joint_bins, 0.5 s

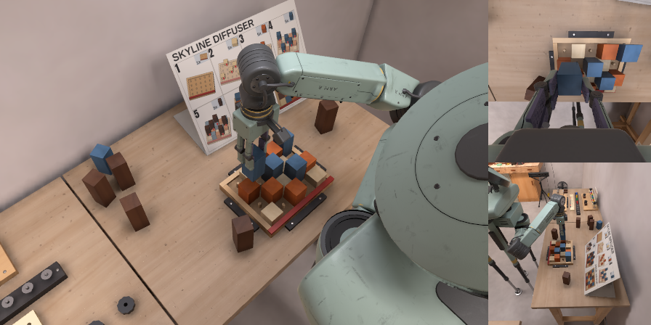R joints 73 108 -54 123 -54 106 -123, 540 -28 1048, 2 0 -100, 8 -100 0, 39. Torso joints 619. Base. Camera 134 318 1749, 46 -36 -81, -62 -79 0

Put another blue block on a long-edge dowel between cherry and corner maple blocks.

181 122 149 169 150 119 117 63 128 128 128 128
